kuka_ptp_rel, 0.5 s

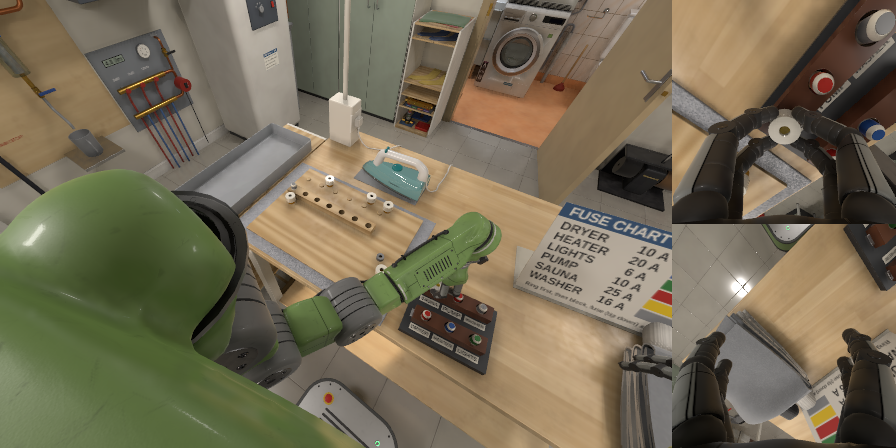R joints 29 -7 88 35 113 156 29, 468 -414 205, 0 1 -100, 58 81 1, 126, tips 18 -74 147, 18 74 147, -18 74 147, -18 -74 147. L joints -24 5 50 49 133 130 -157, 519 4 62, 0 0 -100, -69 -72 0, 13, tips 19 15 145, 18 -14 145, -18 -13 145, -18 14 145. Torso joints 814. Base. Head 37 53. Camera 93 44 766, 48 37 -80, 60 -80 0

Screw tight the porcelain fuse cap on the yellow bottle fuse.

R: PTP_REL {A1 -0.05, A2 0.04, A3 -0.01, A4 -0.03, A5 -0.03, A6 0.01, A7 0.03}
L: PTP_REL {A1 0.08, A2 0.03, A3 -0.09, A4 0.24, A5 -0.11, A6 0.20, A7 1.28}
L: GRIP(34.9)
L: SET_thumb({thumb_x -0.8, thumb_y 13.8, thumb_z 2.9})
L: SET_index({index_x 0.0, index_y -18.1, index_z 3.9})
L: SET_middle({middle_x 0.0, middle_y -17.2, middle_z 3.8})
L: SET_ring({ring_x 0.0, ring_y 16.5, ring_z 4.6})
